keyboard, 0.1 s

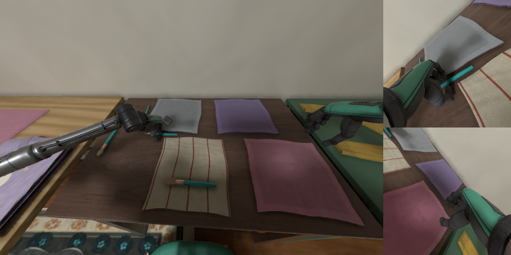R 361 293 244, 1 100 0, -30 0 95, 35, tips 15 22 124, 21 72 125, 4 72 125, -12 73 122, -28 75 109. L -158 424 376, 0 100 1, -7 1 -100, 10, tips 17 -29 106, 18 -65 107, 6 -43 73, -10 -40 65, -21 -39 59. Base. Head 3 32. Camera 1197, -2 71 70, 100 3 0

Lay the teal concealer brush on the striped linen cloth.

L> f2
